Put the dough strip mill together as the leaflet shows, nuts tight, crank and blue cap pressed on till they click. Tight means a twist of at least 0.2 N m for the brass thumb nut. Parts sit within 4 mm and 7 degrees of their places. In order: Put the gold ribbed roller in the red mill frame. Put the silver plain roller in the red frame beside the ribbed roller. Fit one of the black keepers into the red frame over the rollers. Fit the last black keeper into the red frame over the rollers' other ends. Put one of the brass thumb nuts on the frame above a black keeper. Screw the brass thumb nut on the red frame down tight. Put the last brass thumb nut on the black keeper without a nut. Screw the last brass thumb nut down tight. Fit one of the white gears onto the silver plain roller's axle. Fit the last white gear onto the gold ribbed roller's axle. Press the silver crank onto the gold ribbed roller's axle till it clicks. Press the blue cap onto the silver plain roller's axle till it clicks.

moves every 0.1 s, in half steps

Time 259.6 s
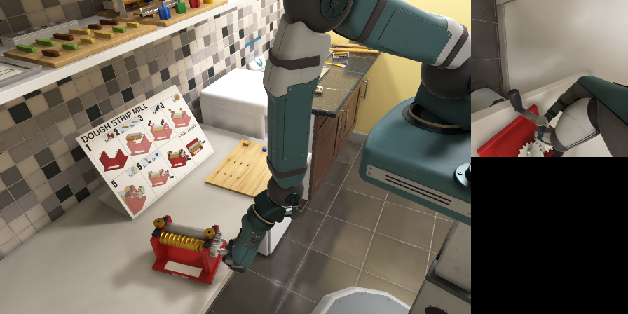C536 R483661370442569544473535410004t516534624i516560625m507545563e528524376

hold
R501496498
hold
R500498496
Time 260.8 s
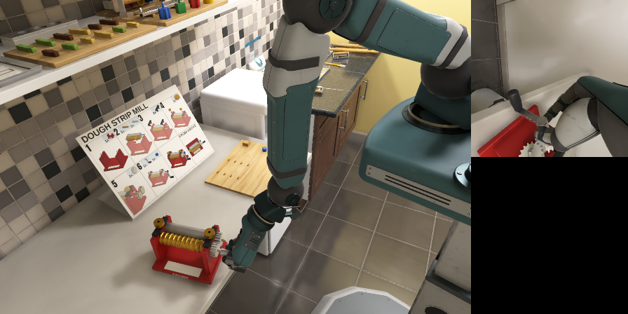C536 R483661370442569544473535410004t516534624i516560625m507545563e528524376

hold
R500496500
R498498499
R496500498
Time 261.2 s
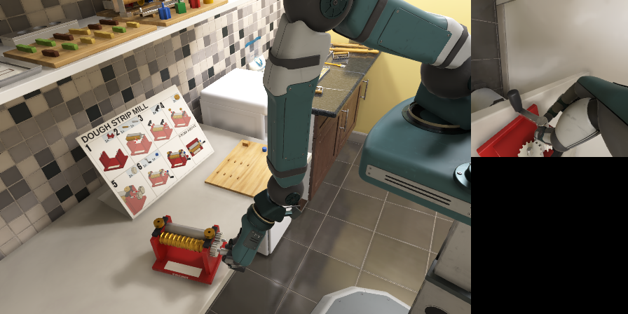C536 R483660370442569544473535410004t516534624i516560625m507545563e528524376

hold
R498500499
hold
hold
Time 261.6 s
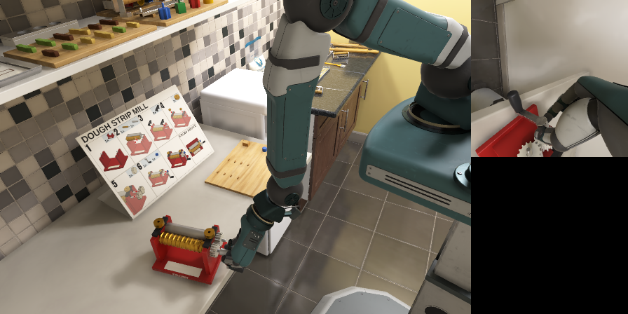C536 R482660370442569544473535410004t516534624i516560625m507545563e528524376

R492500503500502500500t503529487i506471486
R485500504t503530486i506470485
R485500504t503531486i506469485
R485502504500502500500
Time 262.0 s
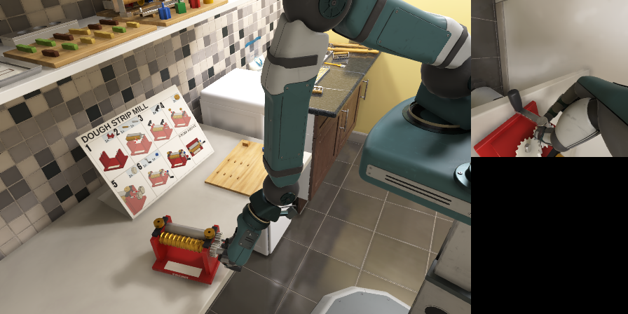C536 R480660371443569545472535411003t516534624i516560625m507545563e528524376

R488502503
hold
hold
R498502499
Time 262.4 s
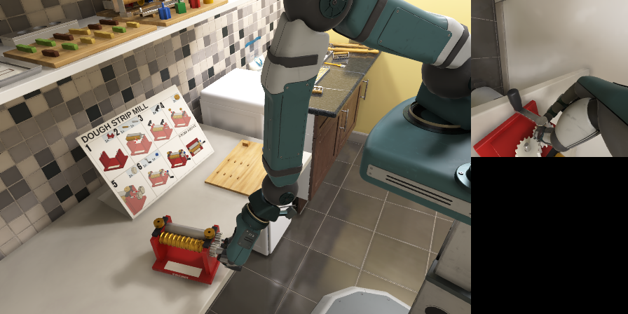C536 R480660371443569545471535411003t516534624i516560625m507545563e528524377

R503504497500498500500
R508504497
R512502497
hold
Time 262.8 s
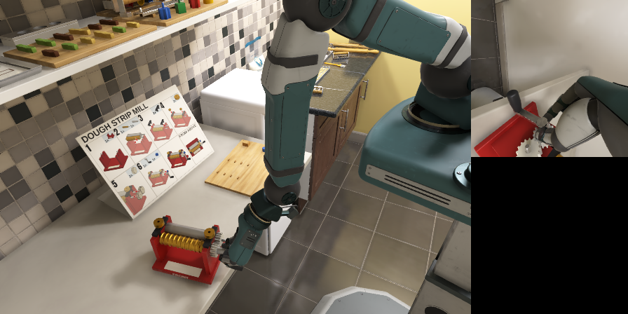C536 R481660370443569545472535411003t514534624i516560625m507545563e528524376

R508504497
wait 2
R500502500
R493502501
hold
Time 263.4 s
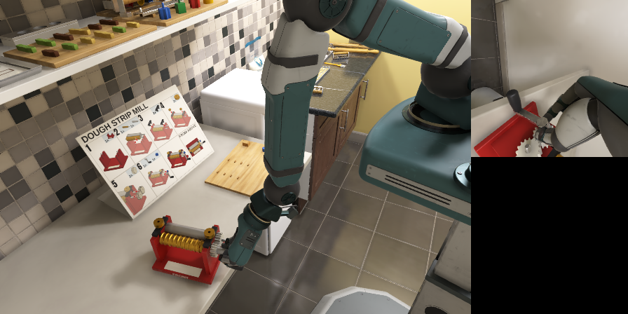C536 R481660370443569545472535411004t514534624i516560625m507545563e528524376

hold
R497504501
R497504501500500500500
hold
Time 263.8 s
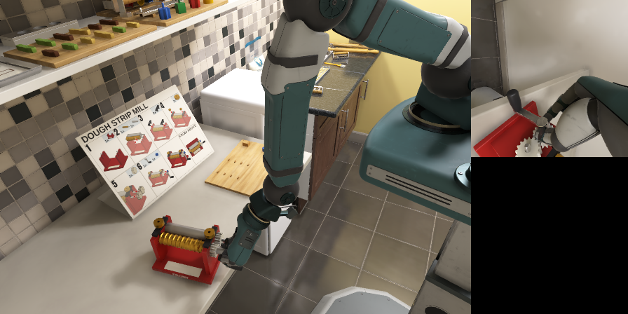C536 R480660370443569545472535411004t515534624i516560625m507545563e528524376

Rt503524490i504477489
Rt501509498i501492498
Rt500499500i499501500
Rt500497500i499503500
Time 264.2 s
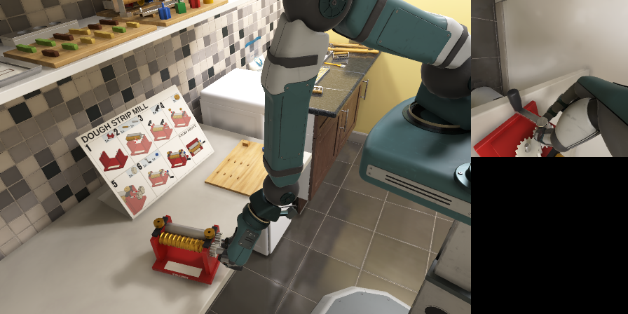C536 R480660371443569545472535411006t515532624i516562625m507545563e528524376

Rt500495500i500505500
R498502499t500492500i499507500m500498503
Ri499505500m500499506
Rt500497500i499502500
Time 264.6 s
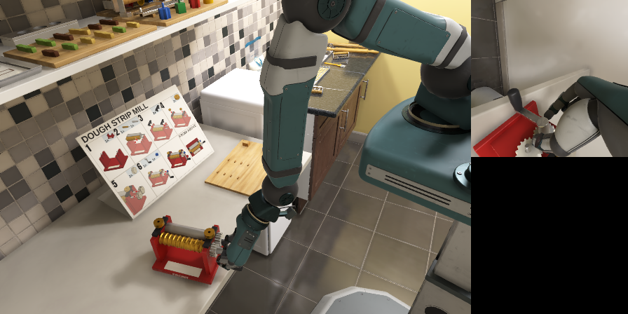C536 R480660370443569545472535411016t515525624i515568625m507544567e527524376

R503500499m499500506
R515496496500498500500t501501500m499500505
R527490493500496500500m500499504
R531476499t500501500m500500502
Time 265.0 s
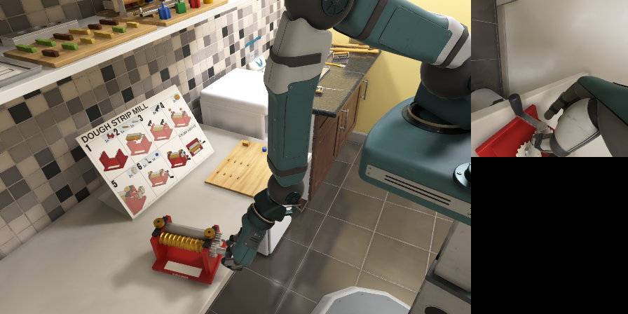C536 R484659369442569544473535410015t515525624i515568625m506543573e528523376

R533464515499502502500m500500502
R541468556496514505500
R546480591494524508500
R543494614493532510500
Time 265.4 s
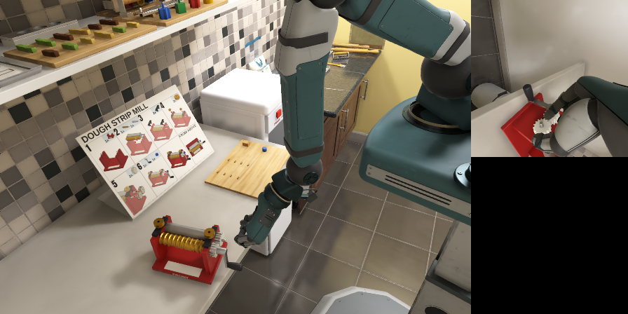C536 R493653383445568549461530413015t515526624i515568625m506543574e530518381

R535502626493538510500
R529506630495540511500
R524510632495542511500
R521512633495542511500
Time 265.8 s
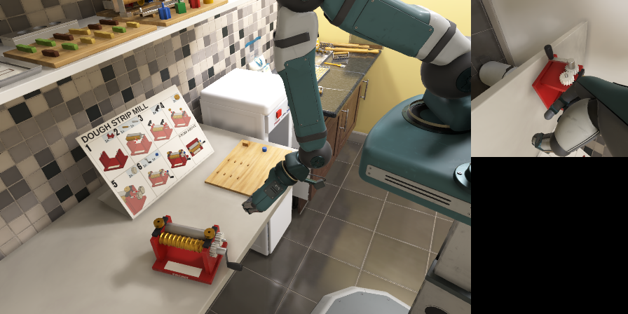C536 R499655410456567560434522428015t515526624i515568625m506543574e526522399

R518512635497542512500
R518514635499542513500
R518516635499542513500
R518516635499542513500
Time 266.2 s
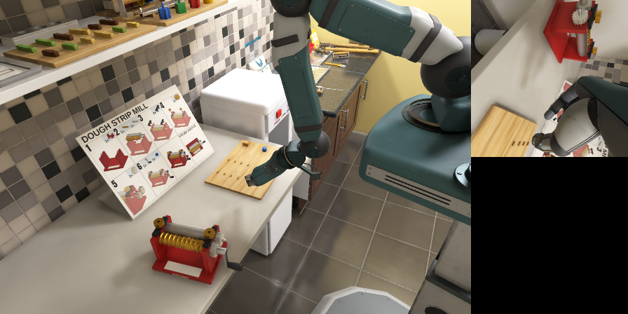C536 R503657439471565570414514452015t515526624i515568625m506543574e526529421

R521516633500540511500
R523514633501538512500
R523514633501538513500
R523514633501536513500
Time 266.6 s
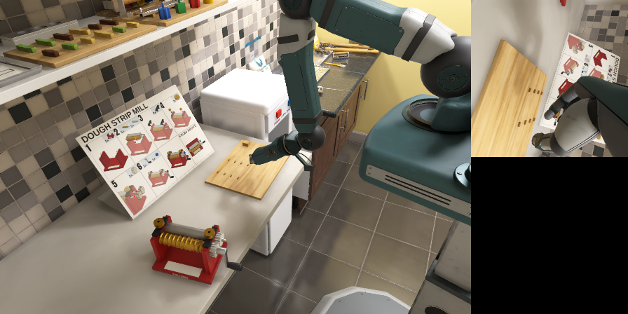C536 R508661467486564576403505478015t515526624i515568625m506543574e533534440

R522514635503534512500
R523518633503532512500
R522522626503528512500
R514528599503520508500
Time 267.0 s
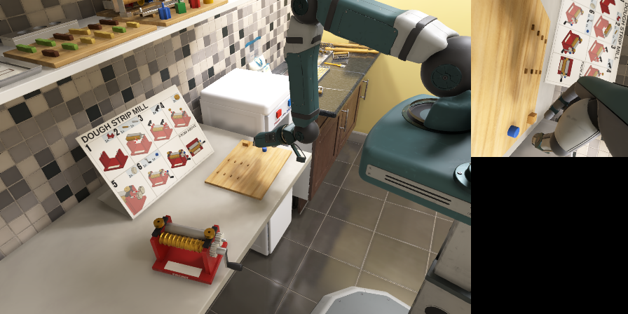C536 R513665494498561579400496500015t515526624i515568625m506543574e542541455

R508530565502514505500
R505520533
hold
hold
R499500502
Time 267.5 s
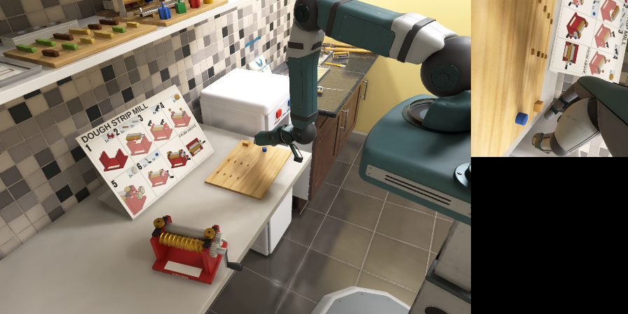C536 R514668500500561579400494504015t515526624i515568625m506543574e544546459

R499504502t500501500i500499500
R498522504t501505499i501495499m500500499
R497538503t500501500i500499500m500501500
R497540503t500504499i500496499
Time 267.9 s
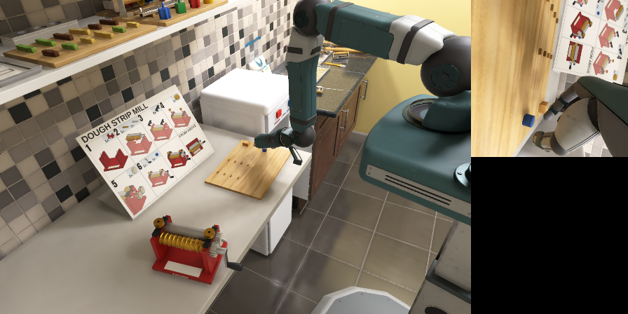C536 R514673501500561579400495504011t515529624i516565625m506543574e544551459

R497532501t500499500i500501500m500500501
R500516500i500501500
R501504498
hold
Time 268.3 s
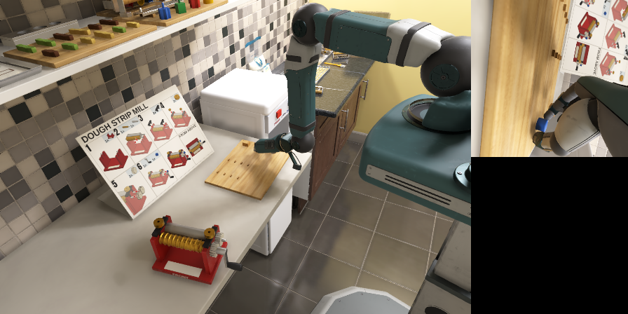C536 R514677501500561579400494504012t515528624i516566625m506544575e543555460

hold
R500500500
hold
R501500498
R502500496
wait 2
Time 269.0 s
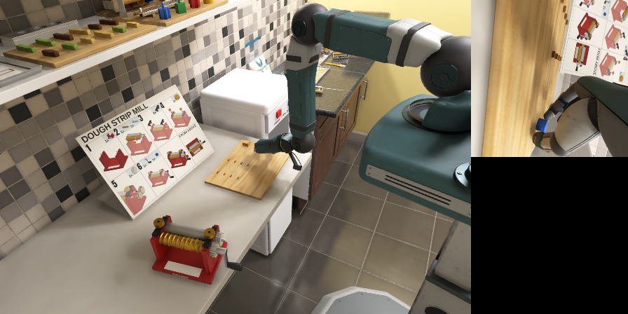C536 R514677500500561579400494504012t515528624i516566625m506544575e543555460

R502500501
hold
Rt500504500i500497500
hold
Ri500496500
Rt500503500i500496500
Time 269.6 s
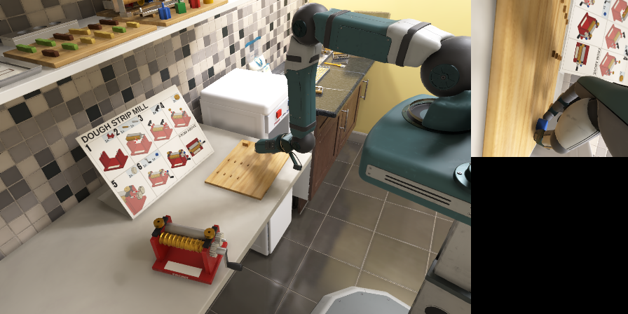C536 R514677500500561579400494504007t515531624i516563625m506543575e543555460

Ri500496500
Rt500499500i499500500
Rt500503499i500496499m500500499
Rt500508498i501492498m500500497
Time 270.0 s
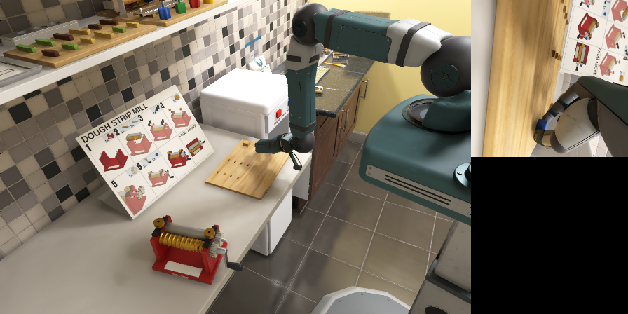C536 R514677500500561579400494504006t515532624i515561625m506544574e543555460

R500496500t501511497i502490497
R499480497499500502500m500500497
R498464490493502506500t501511497i502489497m500500497
R493460462474510519500t501511497m500500497
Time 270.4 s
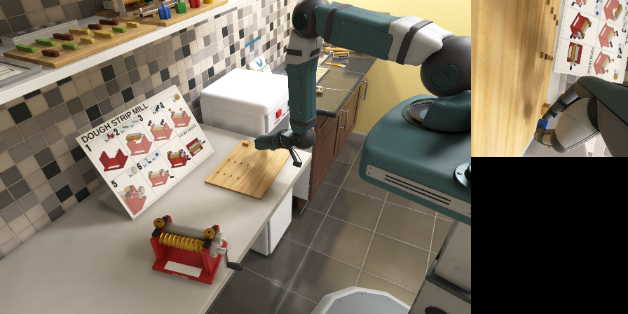C536 R513672498499564577401491506004t515533624i516560625m506544570e543550459

R487464432455520532500t501512497m500500497
R482472413442528540500i501488495m500500497
R483480402434532543500t502514496i502486495m500500497
R484486400433536542500m500500497
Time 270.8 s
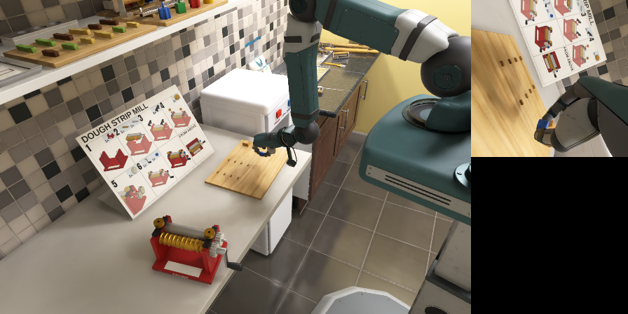C536 R510667478489590543411472536004t515533624i516560625m507544566e540539452

R485490399431538541500t501515495m500500497
R483492398431538537500m500500497
R483492398432538533500
R484492396431540530500t502514495m500501499
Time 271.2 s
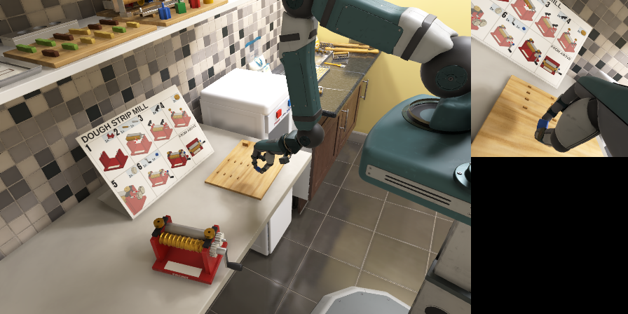C536 R506665454470595500434479572003t515534624i516560625m507544563e535535444

R482494395430540528500
R482494395433540522500
R480496394433538518500
R480496394434538514500
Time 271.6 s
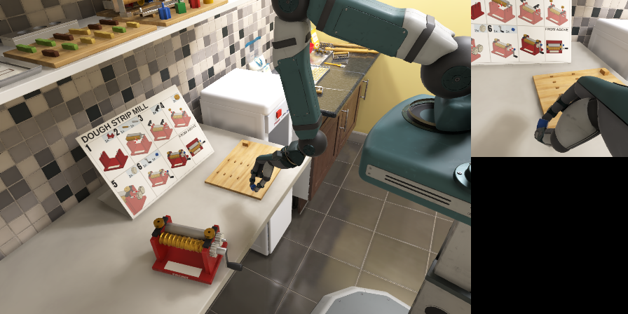C536 R501664430450580466460513591004t515534624i516560625m507545563e528533431

R479498392434538510500
R480498390436538506500
R480498390438538501500
R480498390440540497500
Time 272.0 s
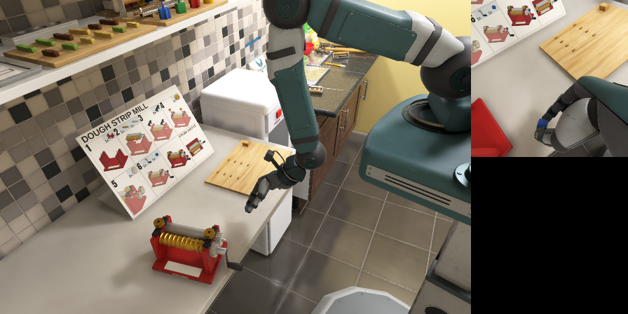C536 R497663406436558450485554583004t515534624i516560625m507545563e523532413

R481498388442540493500
R479496387446540489500
R474494392450540484500
R470494416463534485500
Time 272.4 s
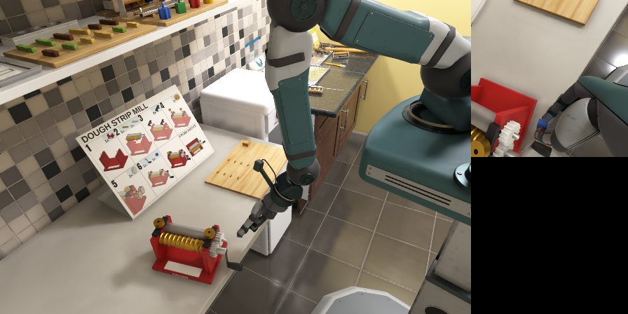C536 R492661386426546451510580559004t515534624i516560625m507545563e523528392

R468494444475526488500
R480496471487514494500
R493498490
hold
hold
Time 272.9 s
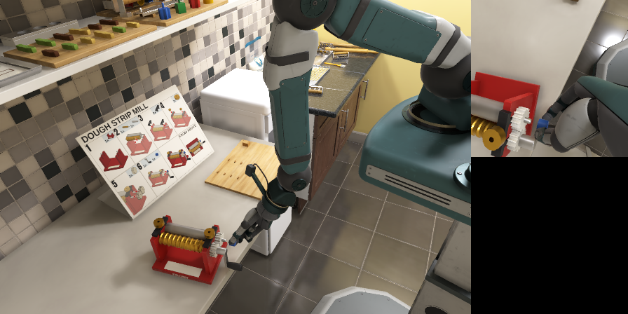C536 R487661378423544455520585548004t515534624i516560625m507545563e525526386

R490502502
R482502505503498499500
R484500506
R489500506
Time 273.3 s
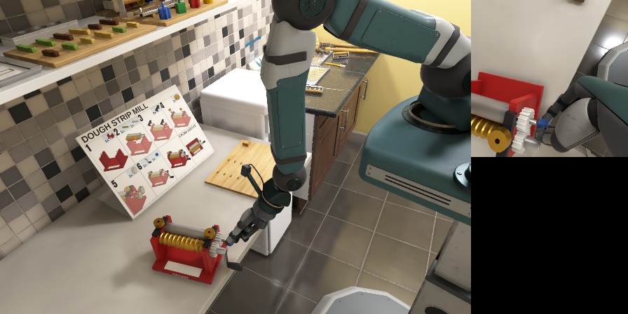C536 R485661379423545454520585549004t515534624i516560625m507545563e525526386

R494500504
hold
hold
R501500503
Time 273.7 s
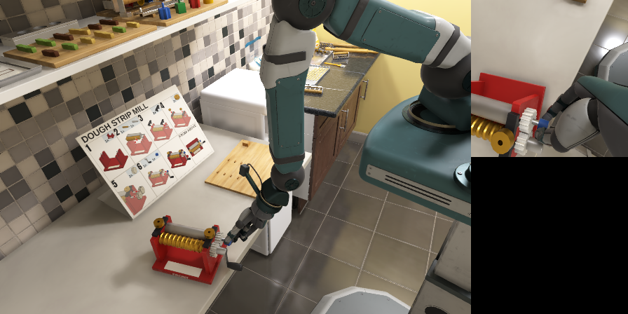C536 R484661379423545455520585549004t515534624i516560625m507545563e525526387

R505500502
R504498502t503511497i501488496
R501496498t503509498i501490497
hold
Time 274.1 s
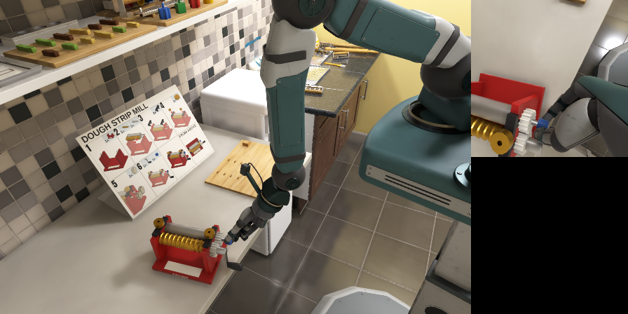C536 R484661379423545455520585549004t517533624i516560625m507545563e525525387

R500500496t501510497
R500502496t500510497
R499504497
R500504500
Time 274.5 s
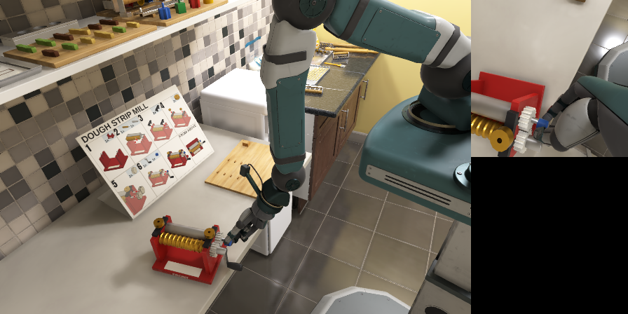C536 R484661379423545454520585549004t517534624i516560625m507545563e525526386

R501504503t500511497i501489496
R500502504
R500500504t500511496i502488496
R500498504t501512496
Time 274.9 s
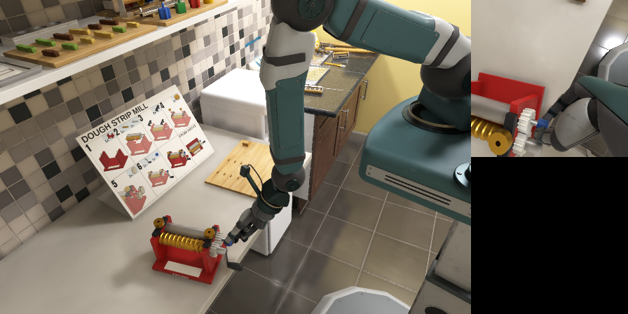C536 R484662379423545455520585549004t516533624i516560625m507545563e524526387

R501496503
R502494501i502488496
R500496500
R498500499
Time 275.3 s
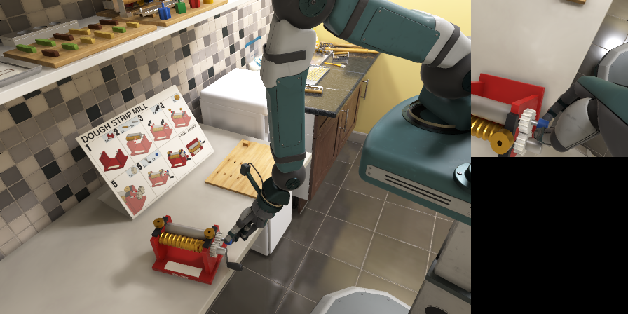C536 R484661380423545455520585549004t516534624i516560625m507545563e525525387

R496502498
hold
hold
hold
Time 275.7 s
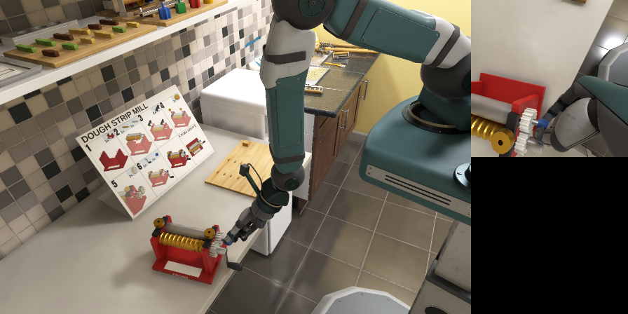C536 R484661379423545455520585549004t516534624i516560625m507545563e525526387

R503500503
R505500504500502500500
R504498502
R501494498500500500500
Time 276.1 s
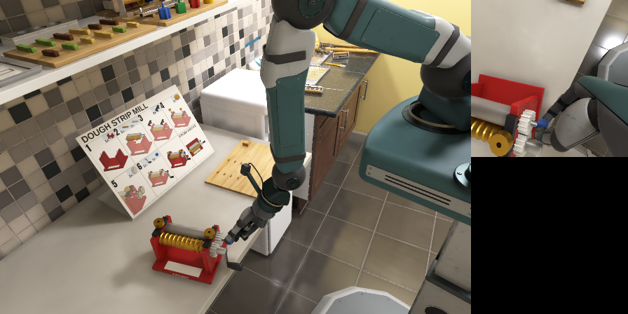C536 R485661380423545455521585549004t516534624i516560625m507545563e525526387

R500496496
R499500493500498500500
R498502495
R497504497t500512496
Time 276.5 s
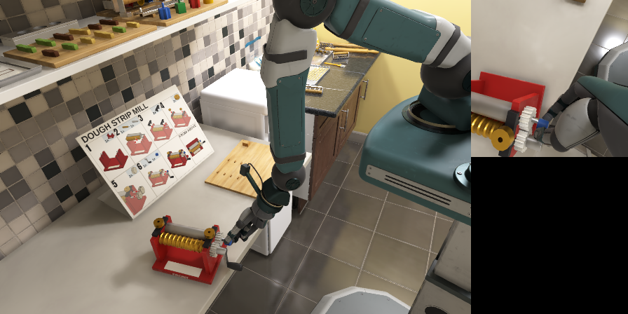C536 R484660379423545454520585549004t516534624i516560625m507545563e525525386

R500508500
R501508503
R502504505
R501500507500502500500
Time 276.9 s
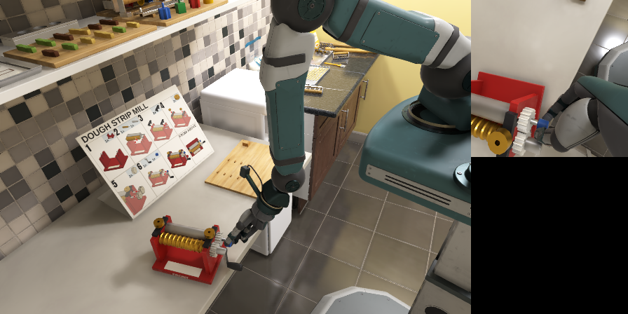C536 R484662379423545454520585549004t516534624i516560625m507545563e524527386

R502496505
R502492505
R499492502
R499494497
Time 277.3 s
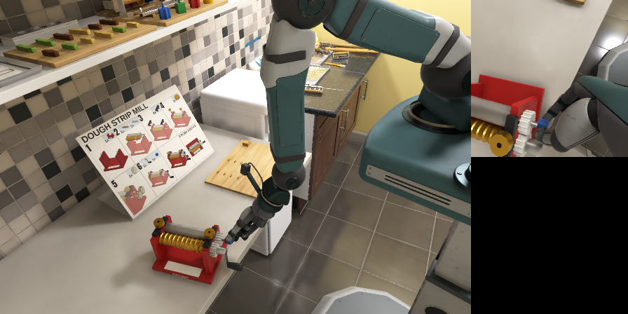C536 R484661380423545455521585549004t516534624i516560625m507545563e525525387

R497500497
R497504497
R498504499
hold
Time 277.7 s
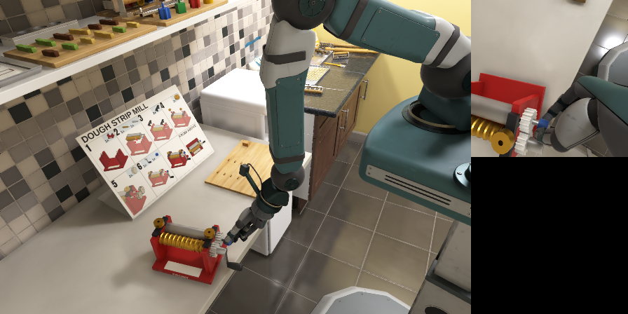C536 R484661379423545455521585549004t516534624i516560625m507545563e525526387

hold
R498500499
hold
hold
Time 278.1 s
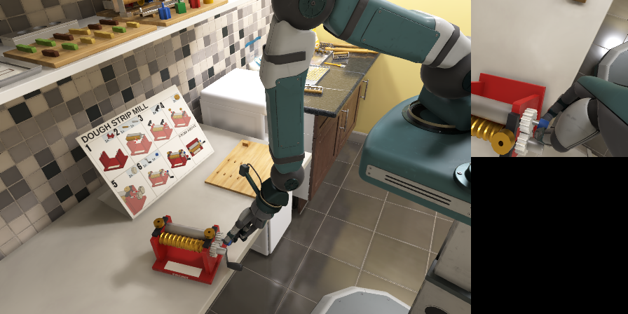C536 R484661379423545455521585549004t516534624i516560625m507545563e525526387

R495500502t501515495i503485494
R489500504t502523491i504477490
R488500503t502525490i504476489
R488500503t502522492i501478491
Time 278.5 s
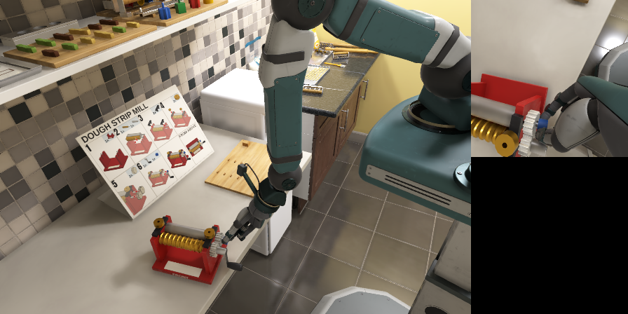C536 R482661380423545455521585549003t513534624i521559625m507545563e524526387

R488498503499502502500t504518494i498483493m500500499
R486500502t506521492i501480492
R488502501t506525490i504477490
Rt507527488i505475488
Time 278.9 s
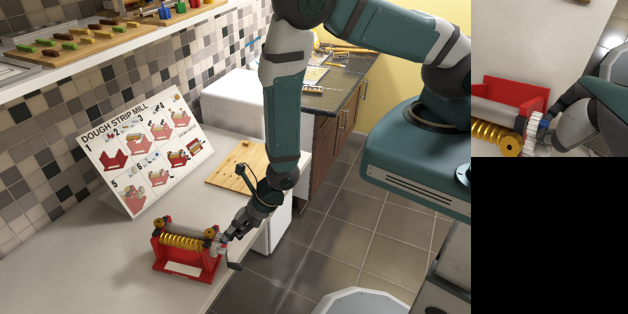C536 R481661380422545456521585549003t513534624i516559625m507545562e524526388

R491500500t507529487i505473487
hold
hold
hold
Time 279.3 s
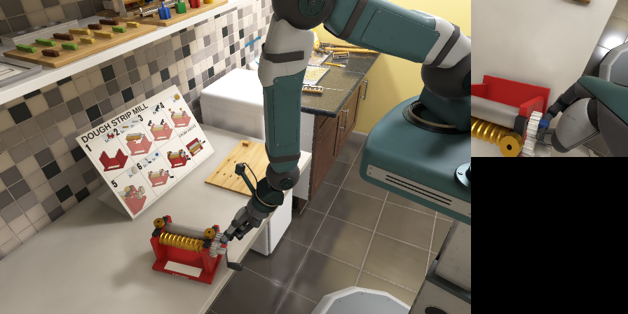C536 R481661380422545456521585549003t513534624i517559625m507545562e524526388

R496500498
R503500497
R509500495500498500500
R513500495t506526489i504476489
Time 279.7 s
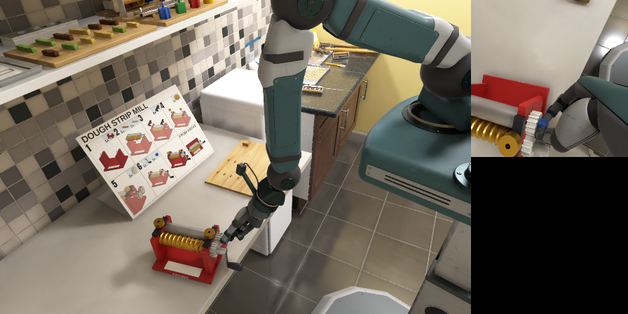C536 R482661380423545455521585549003t516534624i517559625m507545562e525526387

R511500496t504519493i502483493
Rt503519493
Rt503522492i504480492
Rt503525490i504477490
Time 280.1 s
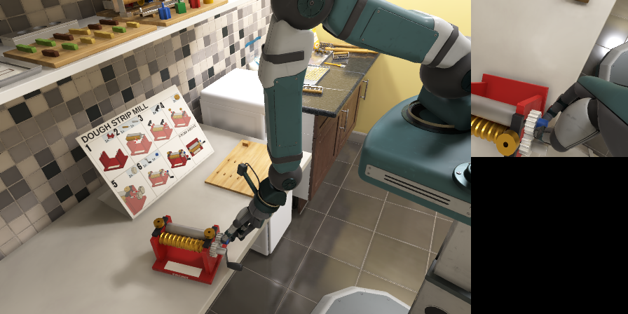C536 R482661380423544455520585549003t517534624i517560625m507545562e525526387

R505502498t503529487i504472487
R497502501i503472486
R494500504
R493500501i505473487
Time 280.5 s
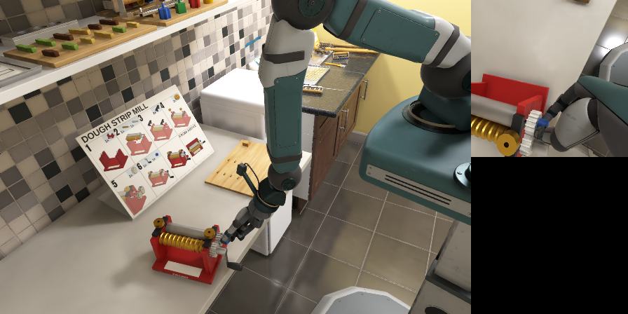C536 R482661380423545455521585549003t516535624i516559625m507545562e525526387

R495502502
Rt504525489i505475489
Rt504528487i505473487
Rt503522491i504479491
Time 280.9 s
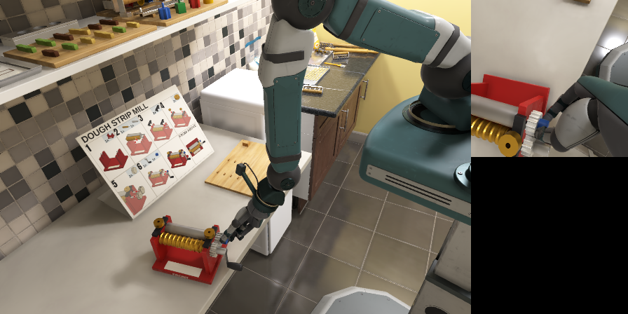C536 R482661380423545455521585549003t516534624i516559625m507545562e525526387

Rt501508498i501493498
Rt500499500i499501500
Rt500497500i499503500
Rt500496500i499505500
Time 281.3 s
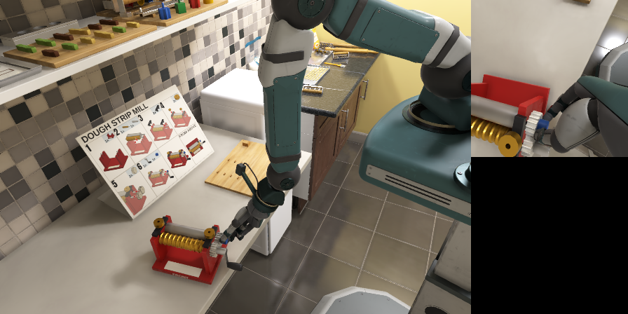C536 R482661380423545455521585549006t515532624i516561625m507545562e524526388

Rt500486500i499515500m500498503
Rt500484500i499512500m500499507
Ri500507500
Rt500497500m500500506
